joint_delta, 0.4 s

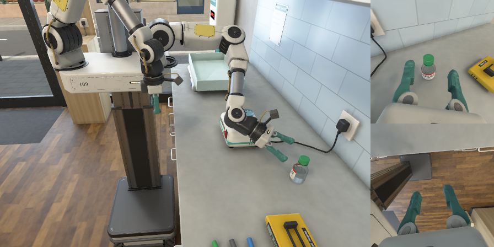R joints -61 29 -1 113 0 38 140, 245 155 1098, 0 -1 -100, 98 19 0, 44. L joints 92 90 53 104 -4 -63 109, 429 573 1022, 52 78 -34, 77 -60 -20, 66. Torso joints 848. Camera 950 210 1496, -82 6 -56, 8 100 -1

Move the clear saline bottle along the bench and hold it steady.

L500584518446426456610500
